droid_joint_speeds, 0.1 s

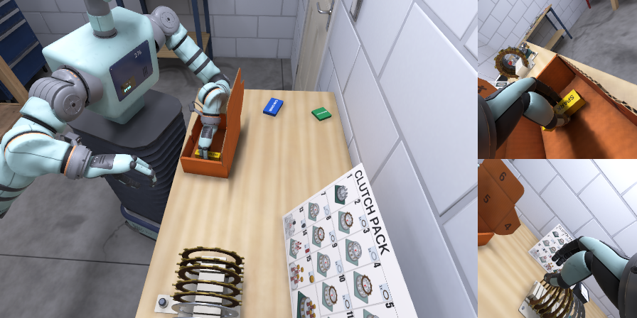R joints 6 72 38 125 114 -84 28, 421 -360 268, 33 17 -93, 83 42 37, 26, tips 13 20 104, 18 59 105, 4 59 105. L joints 47 14 -41 110 79 -102 27, 391 -71 32, 0 0 -100, -24 97 0, 19, tips 12 -21 105, 18 -52 106, 3 -53 105. Torso joints 230. Base. Camera 751 -576 745, -27 58 -77, 91 41 -1

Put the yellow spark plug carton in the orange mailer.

[0.00, 0.00, -0.01, 0.00, -0.01, 0.00, 0.00, 0.68, 0.000, 0.000, 0.000, 0.000, 0.000, 0.000, 0.000, 0.000, 0.000, -0.05, -0.01, -0.02, -0.02, -0.06, 0.06, -0.06, 0.95, 0.000, 0.000, 0.000, 0.000, 0.000, 0.000, 0.000, 0.000, 0.000, 0.001, 0.000, 0.000, 0.00]
